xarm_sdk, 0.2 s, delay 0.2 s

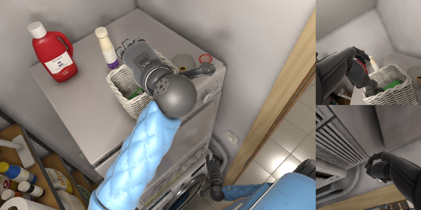R 326 -254 1056, 13 -53 -84, 84 -39 37, 0, tips 35 77 94, 30 110 120, 6 40 65, -13 38 60. L 489 -41 1905, 52 -21 -83, -85 1 -53, 68, tips 17 -4 124, 27 -89 124, 6 -89 124, -16 -89 121. Camera 137 153 2294, 49 -29 -82, -63 -77 -10
right.set_servo_cartesian([326.2, -254.1, 1055.7, 156.2, 23.3, 55.3])
right.set_gripper_position(0)
right.move_thumb(35.5, 77.1, 94.4)
right.move_index(29.5, 110.1, 120.4)
right.move_middle(5.6, 39.9, 64.6)
right.move_ring(-13.0, 37.8, 59.6)
left.set_servo_cartesian([488.8, -41.0, 1905.3, -147.3, -10.0, -97.2])
left.set_gripper_position(604)
left.move_thumb(16.9, -4.3, 123.7)
left.move_index(27.4, -88.9, 124.4)
left.move_middle(5.6, -89.2, 124.3)
left.move_ring(-16.3, -88.8, 121.0)

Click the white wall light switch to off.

right.set_servo_cartesian([319.6, -290.9, 1055.8, 140.5, 27.2, 40.5])
right.move_thumb(36.0, 77.1, 95.1)
right.move_index(29.6, 110.1, 120.4)
right.move_middle(5.6, 40.0, 65.1)
right.move_ring(-13.0, 37.1, 60.2)
left.set_servo_cartesian([489.2, -41.0, 1905.1, -147.3, -10.0, -97.2])
left.set_gripper_position(602)
left.move_thumb(16.8, -4.2, 123.6)
left.move_index(27.1, -88.8, 124.1)
left.move_middle(5.6, -89.5, 124.2)
left.move_ring(-16.1, -89.0, 121.0)
